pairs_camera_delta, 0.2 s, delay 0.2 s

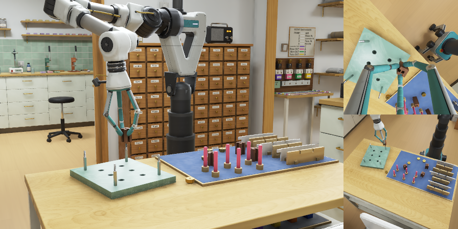R -159 59 1285, 8 97 22, 76 -20 62, 16, tips 0 -11 197, 14 6 198, -15 7 199. Base. Camera 1145, 0 -99 -16

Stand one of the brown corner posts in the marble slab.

position x=-1 y=+6 z=+3 rotation rx=-1.4 ry=+3.4 rz=+1.0 grip=-15 thumb thumb_x=+0 thumb_y=+1 thumb_z=+0 index index_x=-10 index_y=+0 index_z=-3 middle middle_x=+8 middle_y=-3 middle_z=-3 | base forward=+0 left=+0 turn_left=+0.0
